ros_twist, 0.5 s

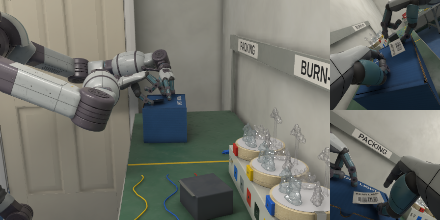R 714 185 197, 71 -7 -70, 69 -14 71, 30, tips 20 19 152, 22 86 155, 9 54 92. L 773 343 137, 9 -32 -94, -24 91 -33, 0, tips 44 -96 117, 41 -137 149, 7 -50 81. Base. Camera 699 -1382 538, 3 97 -25, 100 -4 -2

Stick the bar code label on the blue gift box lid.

right_twist: {linear: {x: -0.010, y: -0.032, z: -0.037}, angular: {x: -0.11, y: -0.32, z: 0.07}}
right_gripper: {position: 0.021}
right_thumb: {thumb_x: 0.003, thumb_y: 0.015, thumb_z: 0.001}
right_index: {index_x: 0.000, index_y: 0.000, index_z: 0.000}
right_middle: {middle_x: 0.000, middle_y: 0.000, middle_z: 0.000}
left_twist: {linear: {x: -0.021, y: -0.006, z: 0.000}, angular: {x: 0.00, y: 0.00, z: 0.00}}
left_gripper: {position: 0.000}
left_thumb: {thumb_x: 0.000, thumb_y: 0.000, thumb_z: 0.000}
left_index: {index_x: -0.003, index_y: 0.005, index_z: 0.001}
left_middle: {middle_x: 0.000, middle_y: 0.000, middle_z: 0.000}
cmd_vel: {linear: {x: 0.000, y: 0.000}, angular: {z: 0.000}}
